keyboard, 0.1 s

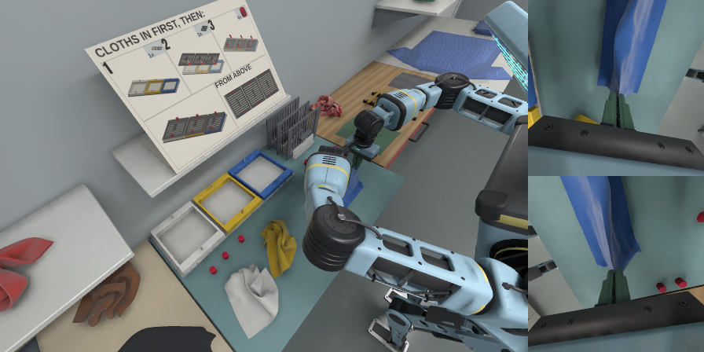R 304 721 639, 0 100 0, -69 0 73, 2. L 148 721 487, -1 100 -1, 70 -1 -72, 2. Base. Camera 821, -7 76 65, 100 9 0

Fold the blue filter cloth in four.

R> d4 r9 s4 x1 L> d4 r9 s5 x1
